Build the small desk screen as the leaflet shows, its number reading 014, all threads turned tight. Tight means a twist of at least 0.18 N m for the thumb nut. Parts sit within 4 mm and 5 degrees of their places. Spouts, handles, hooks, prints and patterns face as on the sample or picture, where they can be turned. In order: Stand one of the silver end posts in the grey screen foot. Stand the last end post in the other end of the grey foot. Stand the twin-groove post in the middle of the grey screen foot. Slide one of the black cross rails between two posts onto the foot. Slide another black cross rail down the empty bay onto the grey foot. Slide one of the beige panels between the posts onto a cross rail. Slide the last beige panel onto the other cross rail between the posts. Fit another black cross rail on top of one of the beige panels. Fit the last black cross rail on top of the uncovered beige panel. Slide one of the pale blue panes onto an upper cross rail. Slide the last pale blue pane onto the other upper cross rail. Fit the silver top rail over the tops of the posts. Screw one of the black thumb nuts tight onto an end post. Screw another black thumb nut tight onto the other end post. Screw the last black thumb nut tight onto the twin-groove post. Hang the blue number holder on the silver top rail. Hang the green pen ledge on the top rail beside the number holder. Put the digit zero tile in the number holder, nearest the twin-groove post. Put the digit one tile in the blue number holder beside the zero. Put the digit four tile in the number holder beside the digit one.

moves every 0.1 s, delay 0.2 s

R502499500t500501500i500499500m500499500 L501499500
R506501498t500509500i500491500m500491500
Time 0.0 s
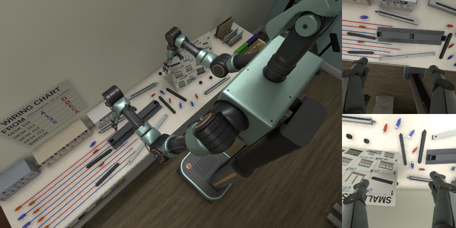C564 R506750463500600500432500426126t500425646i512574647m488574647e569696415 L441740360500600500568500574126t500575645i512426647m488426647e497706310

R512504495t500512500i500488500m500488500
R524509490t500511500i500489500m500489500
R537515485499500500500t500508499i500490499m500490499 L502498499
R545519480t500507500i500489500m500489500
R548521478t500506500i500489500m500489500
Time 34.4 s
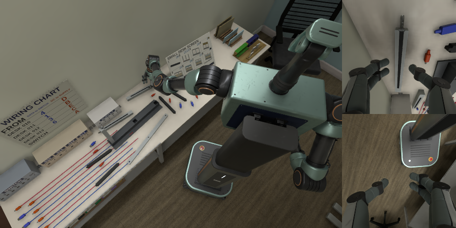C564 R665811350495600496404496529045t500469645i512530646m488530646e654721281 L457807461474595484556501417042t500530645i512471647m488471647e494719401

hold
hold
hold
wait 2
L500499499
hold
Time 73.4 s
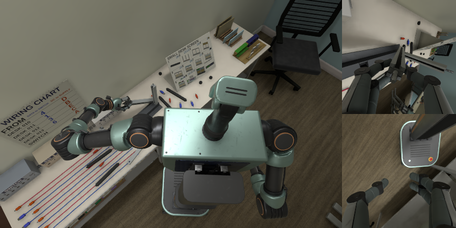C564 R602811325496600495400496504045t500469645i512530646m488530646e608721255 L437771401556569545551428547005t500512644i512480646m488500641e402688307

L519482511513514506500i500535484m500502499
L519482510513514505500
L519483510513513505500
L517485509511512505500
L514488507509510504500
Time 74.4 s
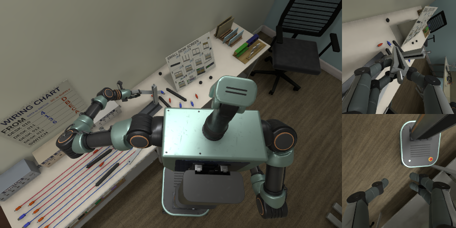C564 R602811325496600495400496504045t500469645i512530646m488530646e608721255 L452757411560565547575434495005t500512644i512480646m488501641e404693310

hold
L500498500
L498497501499501500500
L494496503499502502500
L491496504499503503500
L489496504498505505500
L488495503497506507500
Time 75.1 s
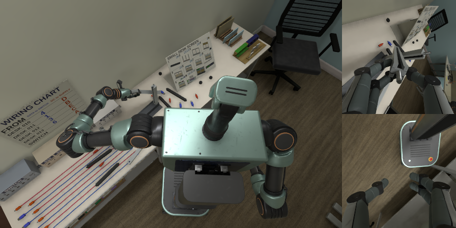C564 R602811325496600495400496504045t500469645i512530646m488530646e608721255 L451757412560566545576435495005t500512644i512480646m488501641e404693311

L488495500496507509500i500536482m500500501
L488495498496508510500
L488495498496508511500
L488495497496509512500
L488495497495509512500
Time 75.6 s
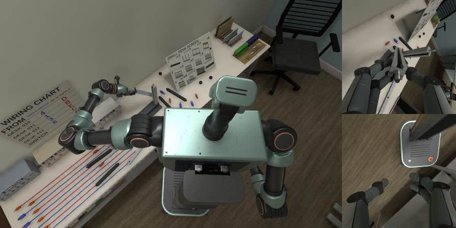C564 R602811325496600495400496504045t500469645i512530646m488530646e608721255 L444755412555576535583445490005t500512644i512479646m488500642e404695315

L488495497495508511500
L490495498497507510500
L492496498497506508500
L496497498498504505500
hold
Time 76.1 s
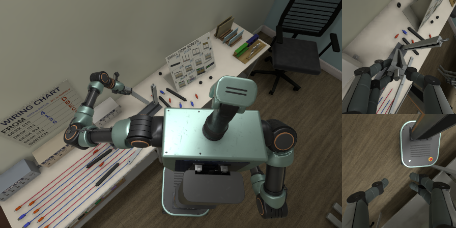C564 R602811325496600495400496504045t500469645i512530646m488530646e608721255 L437754411542588521590461480005t500512644i512479646m488500642e406699320

hold
hold
R500498499 L500497499
R501492499e500493500 L500491500e500492500
R501484500e500484500 L501483500e500485500
R501477500e500478500 L501476499e500477500
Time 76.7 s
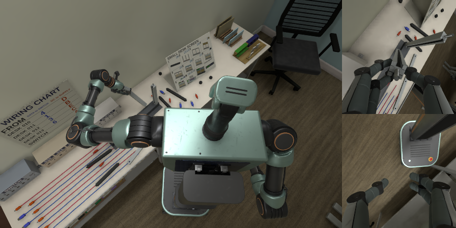C564 R602811325496600495400496504045t500469645i512530646m488530646e608721255 L436753411539590518591465478005t500512644i512479646m488500642e407700321

R501473499e501476499 L501471499t500474485i500537481e498473500
R501473499e501476499 L501471499e498473500
R501476499e500478500 L502475499e499477500
R500479500e499479500 L501478499e500479500
R501479499e500479500 L501478499e500479500
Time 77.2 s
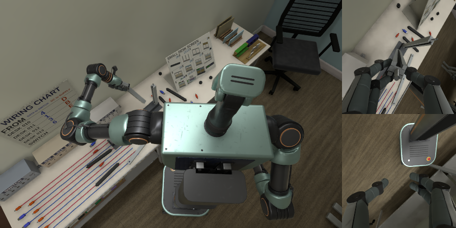C564 R602799325496600495400496504045t500469645i512530646m488530646e608710255 L436741411539590518591465478005t500512644i512479646m488500642e407689321

R501479500e500479500 L501478499e500479500
R501480499e499479501 L501479499e501480500
R501485499e497480502 L501483499e503483500
R501492499
hold
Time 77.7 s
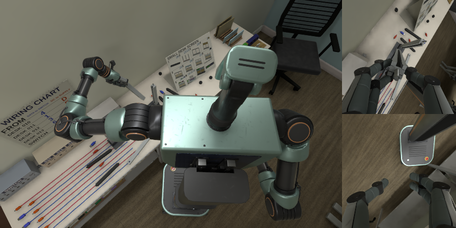C564 R602788325496600495400496504045t500469645i512530646m488530646e608699255 L436730411539590518591465478005t500512644i512479646m488500642e407678321

hold
Li500538480
hold
hold
L502499497500501502500
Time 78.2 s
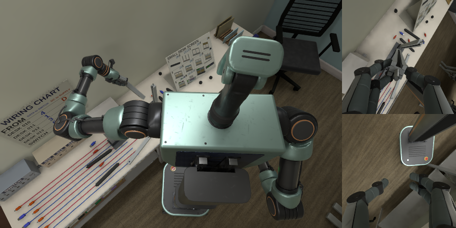C564 R602786325496600495400496504045t500469645i512530646m488530646e608696255 L436729411539590518591465478005t500512644i512479646m488500642e407675321

L502501493500501503500
L503505486500503505500
L505508480500505508500
L505510477499505510500
L505512476499505510500
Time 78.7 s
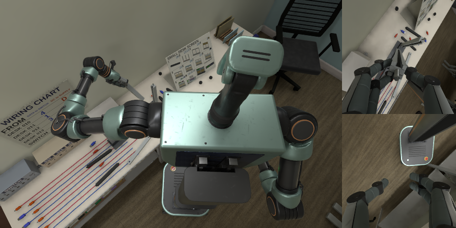C564 R602786325496600495400496504045t500469645i512530646m488530646e608696255 L436730408536592517592469476005t500512644i512479646m488500642e406673319

L505512475499506510500
L506512475499506510500i500538479m500499500
L506511476499506510500
L506512475499506510500
L505512476499505510500
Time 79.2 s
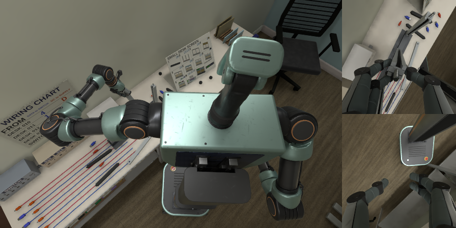C564 R602786325496600495400496504045t500469645i512530646m488530646e608696255 L438736397521597513593484468005t500512644i512479646m488500642e403666314

L504512480499504508500
L503511486499503505500
L502511492500502503500
L501510497500501502500
L501509500t500475486
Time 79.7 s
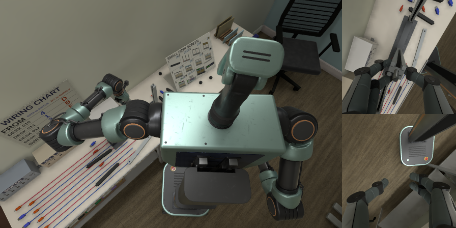C564 R602786325496600495400496504045t500469645i512530646m488530646e608696255 L440743385506599510592498460005t500512644i512479646m488499642e404668309

L501507500
L501504499
hold
hold
hold
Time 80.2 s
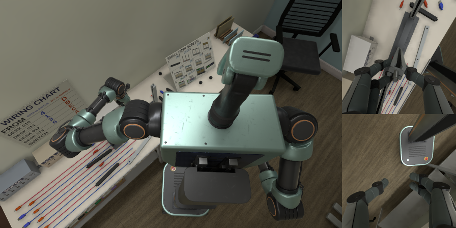C564 R602786325496600495400496504045t500469645i512530646m488530646e608696255 L440749384504599509591500459005t500512644i512479646m488499642e408677306

hold
hold
hold
L498502498
L496505496
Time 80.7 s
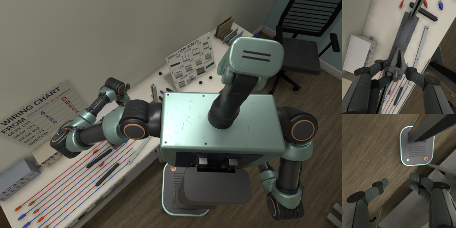C564 R602786325496600495400496504045t500469645i512530646m488530646e608696255 L440749384504599509591500459005t500512644i512479646m488499642e408677306

L497506496
L500505498
L501505499
L501505500i500539478m500499501
L501505500
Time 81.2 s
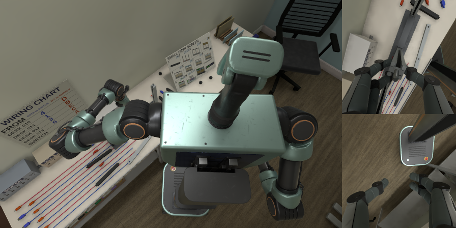C564 R602786325496600495400496504045t500469645i512530646m488530646e608696255 L439752383504599509591500459005t500512644i512479646m488499642e408677305

L501504500
hold
hold
L501499499
hold
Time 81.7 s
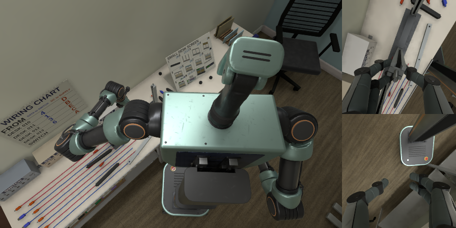C564 R602786325496600495400496504045t500469645i512530646m488530646e608696255 L439754383504599509591500459006t500512644i512479646m488499643e411681304

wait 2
L501500500
L502501501
L503502502499500501500
L504504502499500502500
L505505502499500503500
L505506502
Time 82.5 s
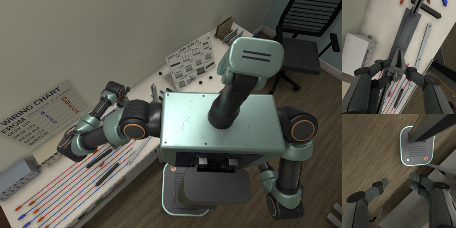C564 R602786325496600495400496504045t500469645i512530646m488530646e608696255 L439755383504600509591500459006t500512644i512479646m488499643e413684304

L504508502499500501500t500476487i500539477m500501500
L502509500
L501508500
L500505500
L500503500
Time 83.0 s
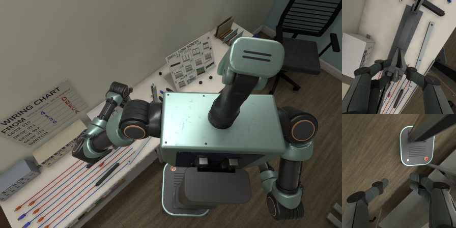C564 R602786325496600495400496504045t500469645i512530646m488530646e608696255 L441759384501600507591502459006t500512644i512479646m488499643e421694304

hold
L501500499
hold
hold
hold
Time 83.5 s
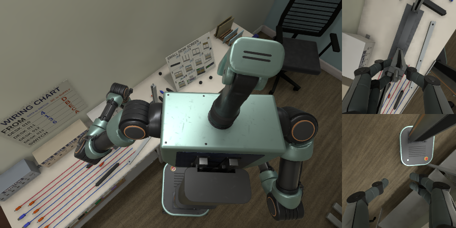C564 R602786324496600495400496504045t500469645i512530646m488530646e608696255 L441761384501600507591502458006t500512644i512479646m488499643e422695303

Lt500487494i500522491
Lt500501500i500501500
Lt500502500i500499500m500498500
Lt500503500i500498500m500497500
Lt500503500i500497500m500495501
L500499500t500508501i500493500m500485502
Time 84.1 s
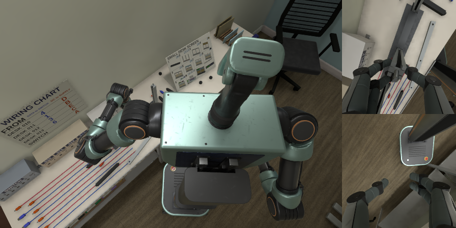C564 R602786324496600495400496504045t500469645i512530646m488530646e608696255 L441761384501600507591502459009t500514644i512477647m488499643e422695303

Lt500516501i500486500m500475503
Li500489500m500477503
Li500495500
Lt500504500i500502499m500492500
Li500504500m500496500
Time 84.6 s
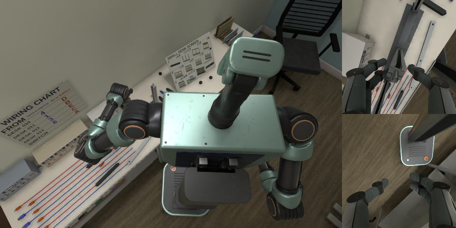C564 R602786325496600495400496504045t500469645i512530646m488530646e608696255 L440761384501600507591502459043t500529645i512465647m488475646e422695303

hold
hold
hold
hold
hold
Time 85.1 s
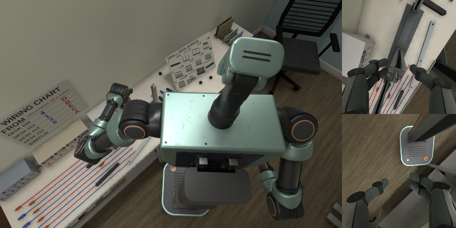C564 R602786325496600495400496504045t500469645i512530646m488530646e608696255 L440761384501600507591502459046t500532645i512469647m488469646e422695303

hold
hold
L501498500
L501497500
L501492500
L501484499
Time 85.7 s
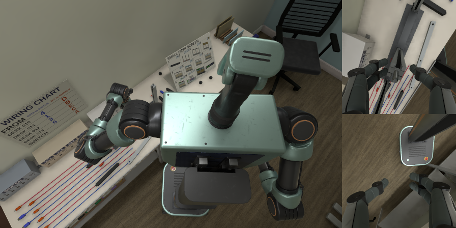C564 R602786325496600495400496504045t500469645i512530646m488530646e608696255 L440761384501600507591502459046t500532645i512469647m488469646e422695303

L501476499
L500469499
L500467500
L500471500
L501479500
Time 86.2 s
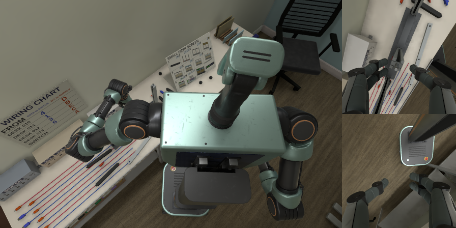C564 R602786325496600495400496504045t500469645i512530646m488530646e608696255 L441754384501600507591502459046t500532645i512469647m488469646e414687305

L501488499
hold
hold
hold
hold
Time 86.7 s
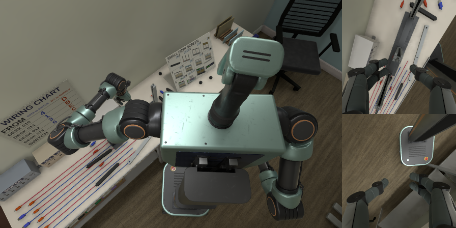C564 R602786325496600495400496504045t500469645i512530646m488530646e608696255 L440743384501600507591502459046t500532645i512469647m488469646e407674309

B500500501
B500496510
L501499500 B499490527
B499483545
B499479557
B500477562
